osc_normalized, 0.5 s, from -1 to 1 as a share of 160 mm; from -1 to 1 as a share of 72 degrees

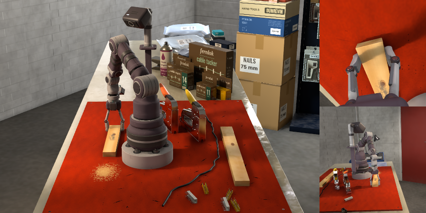R 129 -241 19, 0 0 -100, -100 0 0, 43. Camera -55 1622 749, 1 -94 -33, -100 0 -1

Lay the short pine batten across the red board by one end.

[0.000, 0.000, 0.000, 0.000, 0.000, 0.000, -0.36]
